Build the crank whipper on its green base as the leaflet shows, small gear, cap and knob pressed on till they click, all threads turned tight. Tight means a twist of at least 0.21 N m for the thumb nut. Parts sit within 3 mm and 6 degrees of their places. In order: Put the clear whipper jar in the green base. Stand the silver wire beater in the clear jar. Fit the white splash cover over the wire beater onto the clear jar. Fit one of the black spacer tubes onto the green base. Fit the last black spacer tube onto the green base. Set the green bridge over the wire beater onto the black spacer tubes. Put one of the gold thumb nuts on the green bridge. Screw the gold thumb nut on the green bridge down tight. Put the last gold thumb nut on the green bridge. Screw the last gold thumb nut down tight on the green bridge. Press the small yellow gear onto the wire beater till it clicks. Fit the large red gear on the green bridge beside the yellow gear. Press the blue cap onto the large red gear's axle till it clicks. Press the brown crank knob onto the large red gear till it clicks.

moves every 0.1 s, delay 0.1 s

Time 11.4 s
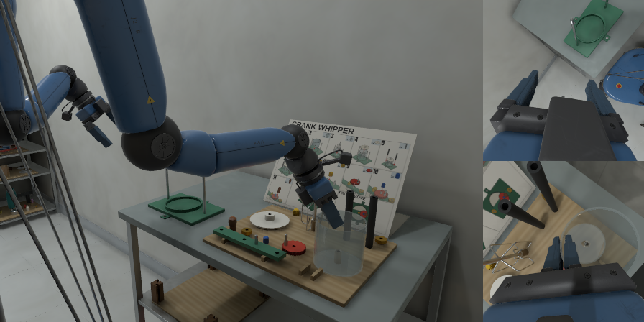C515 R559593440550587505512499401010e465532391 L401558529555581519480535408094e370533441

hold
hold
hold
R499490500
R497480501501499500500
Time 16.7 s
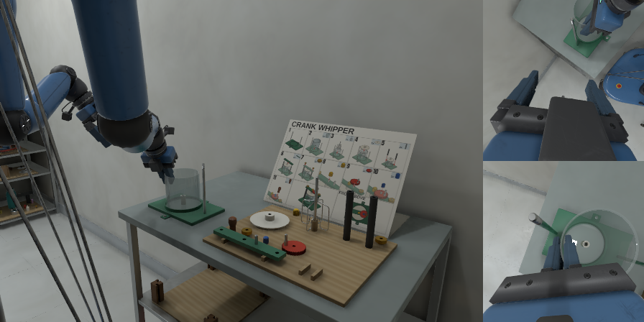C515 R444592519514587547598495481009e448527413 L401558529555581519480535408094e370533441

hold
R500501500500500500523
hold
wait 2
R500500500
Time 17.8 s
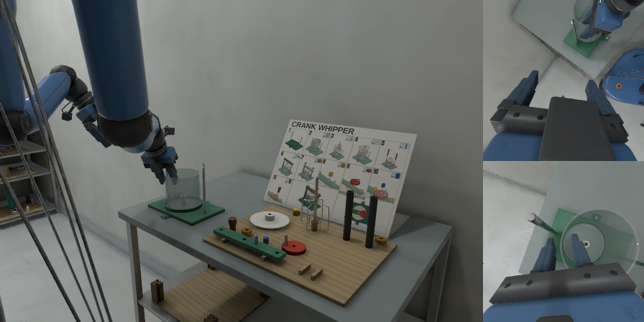C515 R444593519514587547598495481032e448527413 L401558529555581519480535408094e370533441

R503471481500504500500
R510464476500508500500
R520464473500510500500
R529468472500511500506
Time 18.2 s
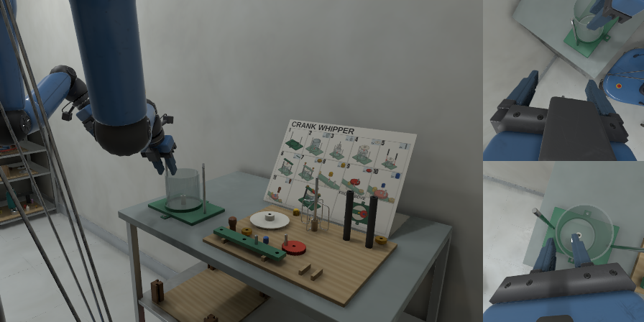C515 R445581511516587546597495475032e449530405 L401558529555581519480535408094e370533441

R536473473500512500500
R540476475501513501500
R543479476501513501500
R544482476500513500500
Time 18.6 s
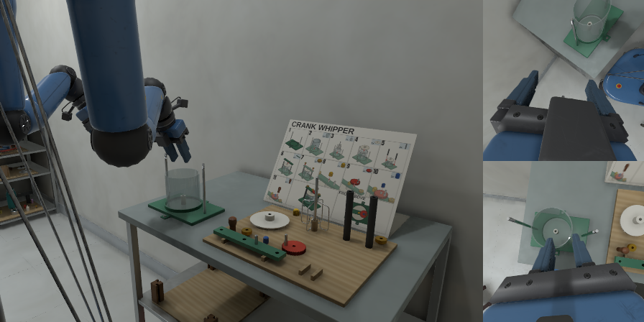C515 R460568499523587544591497458038e452532395 L401558529555581519480535408094e370533441

R546485477500513499500
R547486477500513500500
R547488478500513500500
R548490479500514500500
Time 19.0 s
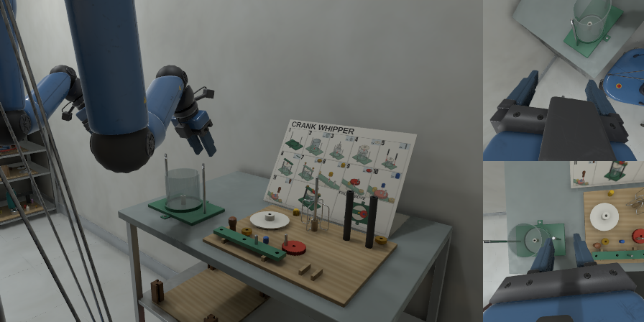C515 R480561489531587539581498441038e453533390 L401558529555581519480535408094e370533441

R549491480500513500500
R549493480501513499500
R549495480501513499500
R549497481500513500500
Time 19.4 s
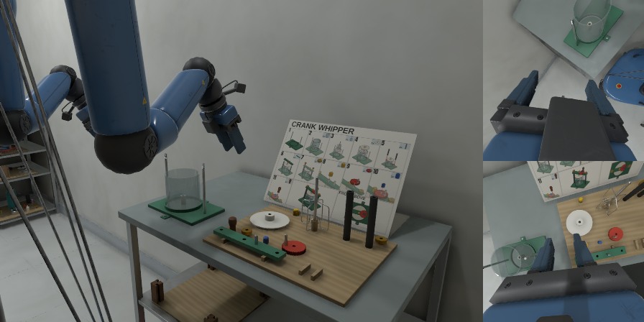C515 R501557480538587533568499427038e455533389 L401558529555581519480535408094e370533441

R550499482500513500500
R550503484500513499500
R550507486501513499500
R549512487501512500500
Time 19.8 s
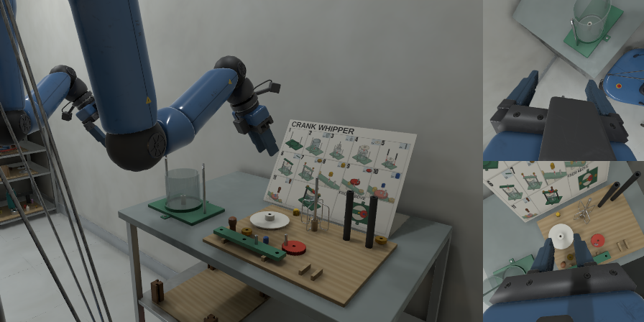C515 R523556472543587525552499415038e459532392 L401558529555581519480535408094e370533441

R546518490500511500500
R542523494500510499500
R531523498500508499500
R518519501501505499500
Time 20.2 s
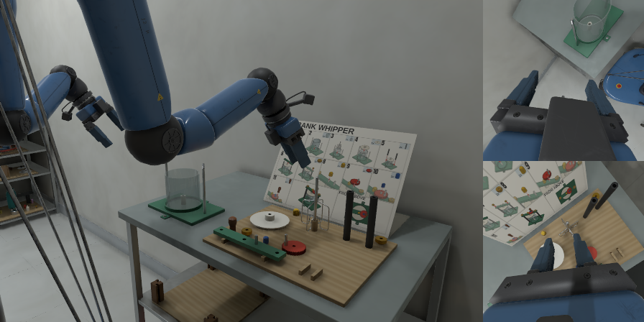C515 R543564468547586518537500407038e466531397 L401558529555581519480535408094e370533441

R507511502
R502503501
hold
hold
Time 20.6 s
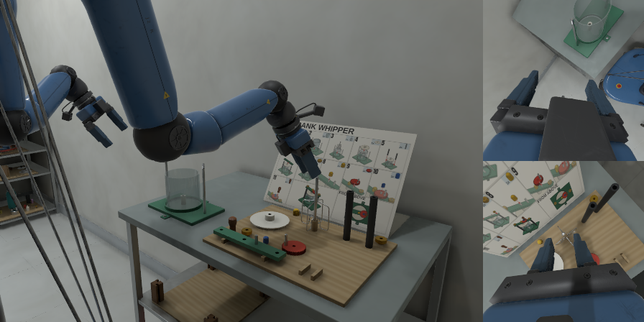C515 R549570468548586517533500406038e468530399 L401558529555581519480535408094e370533441

R505508501
R510517503
R513522504
R513522504
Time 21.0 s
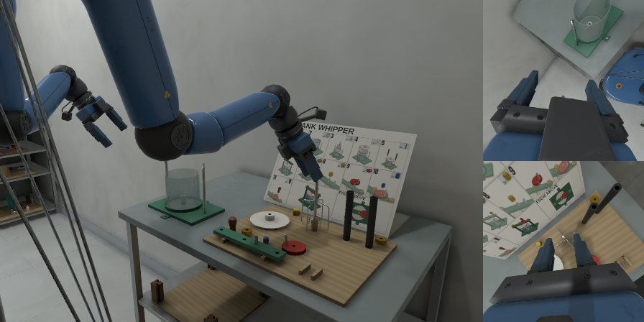C515 R551573469548586517533500406038e469530400 L401558529555581519480535408094e370533441

R509516502
R504507501
R501501500500500500500
hold
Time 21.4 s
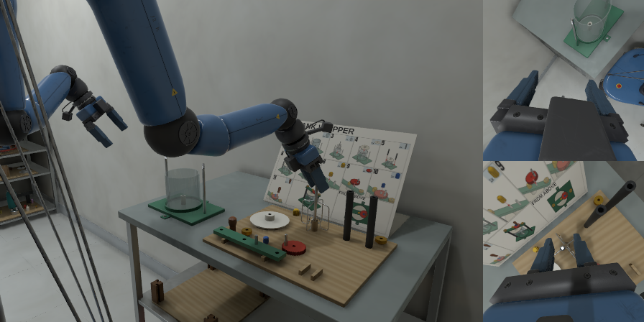C515 R555580470548586517533500406038e472529402 L401558529555581519480535408094e370533441

R499500500500500500462
hold
R500500500
hold
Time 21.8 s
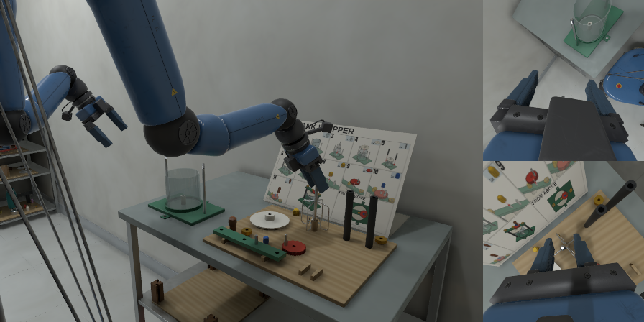C515 R555580470548586517533500406038e472529402 L401558529555581519480535408094e370533441

hold
hold
hold
hold
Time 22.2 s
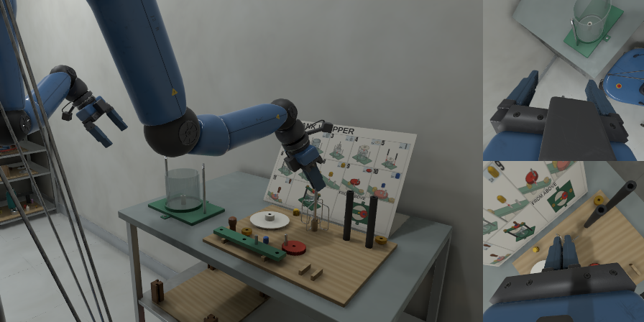C515 R555580470548586517533500406007e472529402 L401558529555581519480535408094e370533441

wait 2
R500489500
R500477500
R499467500
R497461501500498500500
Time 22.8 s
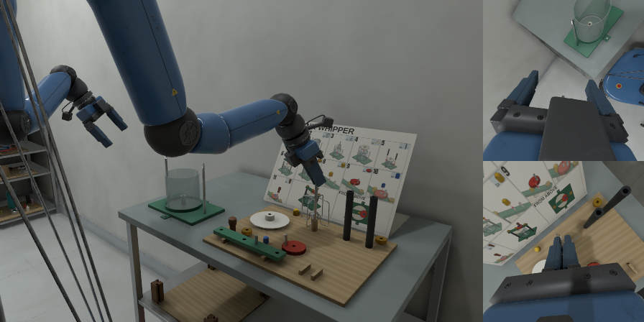C515 R555576470548586517533500406007e472529402 L401558529555581519480535408094e370533441

R488460506500494500500
R477463512500491500500
R467468516500490500500
R460472519500489500500
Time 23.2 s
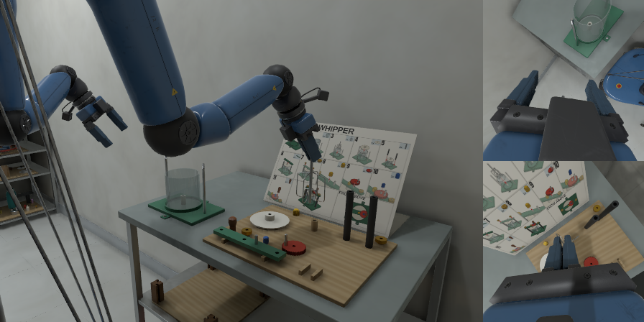C515 R549559472547586521540500409007e471529402 L401558529555581519480535408094e370533441

R457476521500488500500
R455479521500488500500
R454481521500488500500
R454483521500488500500
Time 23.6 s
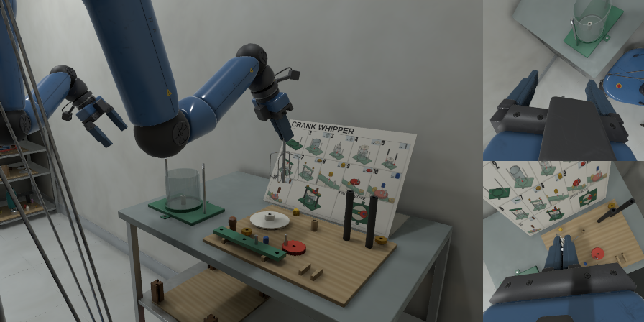C515 R531548481543586529556500417007e466529403 L401558529555581519480535408094e370533441

R454484522500489501500
R454486522500489501500
R453487523500489500500
R452488522500489500500
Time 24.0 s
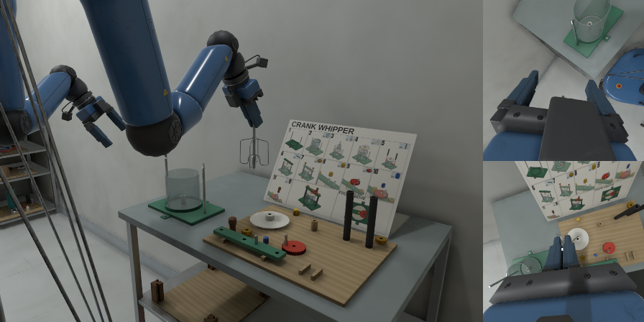C515 R510541490537586535569500428007e462529405 L401558529555581519480535408094e370533441

R452490522500488501500
R452491523500488501500
R452494522500488500500
R452497522500488500500
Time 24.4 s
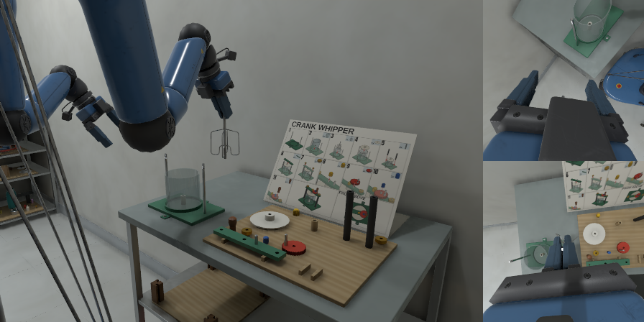C515 R489536500530586541581500441007e458528410 L401558529555581519480535408094e370533441

R452500522500487500500
R452506521500487500500
R456515519501488501500
R464523516501489501500
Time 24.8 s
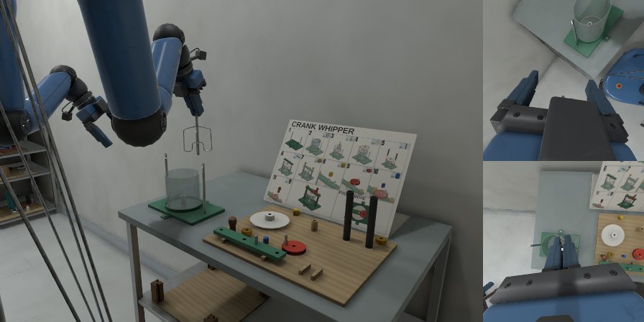C515 R468537510522586545590499457007e453527414 L401558529555581519480535408094e370533441

R477534510500491500500
R488543505500494500500
R496549502
R500549500
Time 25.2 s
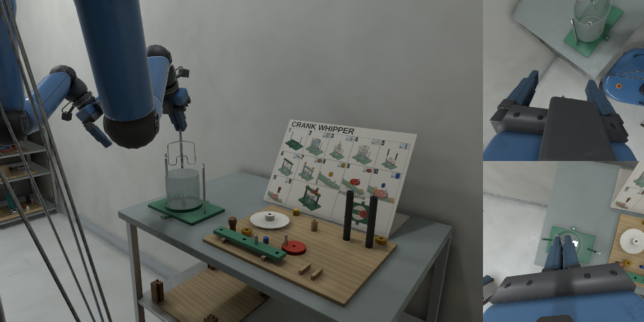C515 R456551515516586548595500470007e451528412 L401558529555581519480535408094e370533441

R501540498500499500500
R501528498
R501514499
hold
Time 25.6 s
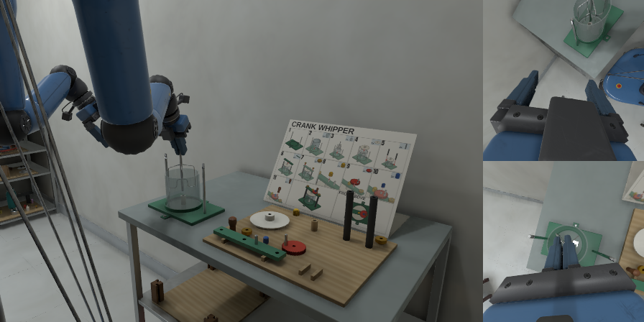C515 R456568515515586549596500471007e451529407 L401558529555581519480535408094e370533441

hold
R501501500501500500500
R501503500
R501505499
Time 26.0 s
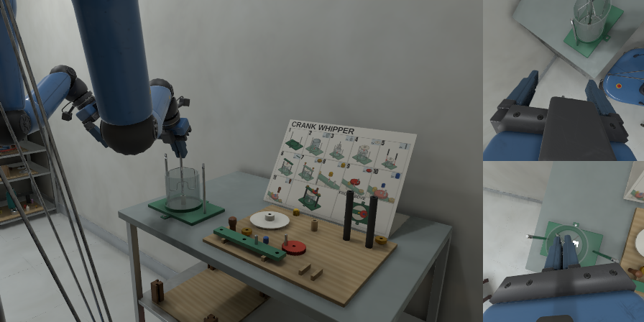C515 R456570515515586549596500471007e451529407 L401558529555581519480535408094e370533441

R501506500
R500510500
R500512500
R500513500
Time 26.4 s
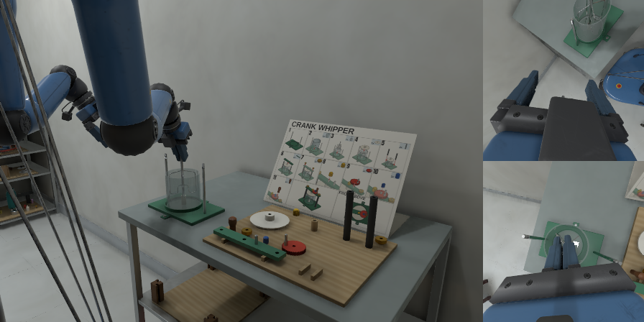C515 R456573515515586549596500471007e451529407 L401558529555581519480535408094e370533441

R500512500
R500509499
R500505499
hold
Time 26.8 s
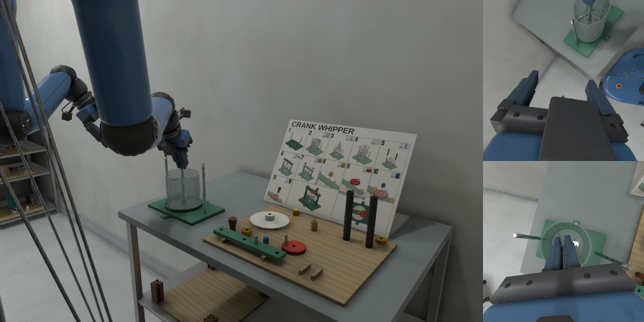C515 R456578515515586549596500471007e451530406 L401558529555581519480535408094e370533441

hold
R499500500500500500523
hold
hold
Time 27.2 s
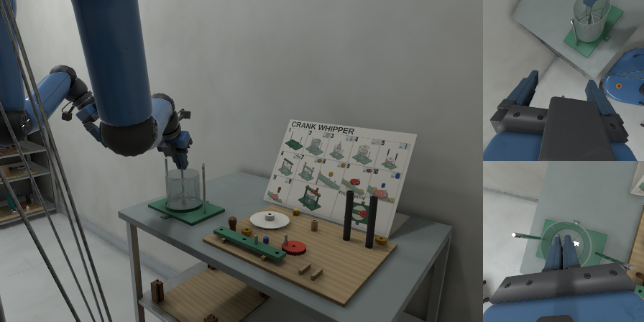C515 R456579515515586550596500471008e451530406 L401558529555581519480535408094e370533441

R500500500
hold
hold
hold
